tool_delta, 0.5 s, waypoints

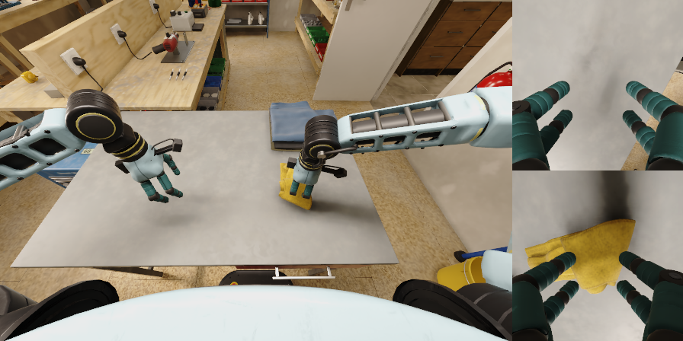R 137 460 270, 3 99 11, -28 11 -95, 44, tips 19 -30 131, 19 30 131, -19 30 131, -19 -30 131. L -229 395 231, 14 99 0, 34 -5 -94, 58, tips 19 37 131, 19 -37 131, -19 -37 131, -19 38 131. Base. Head 0 55. Camera 661, 0 82 57, 100 0 0

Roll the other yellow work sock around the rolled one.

R500534529515500503501t500500500i500501500m500500500r500500500 L500500500500500500499t500501499i500499500m500499499r500500500 B500500500
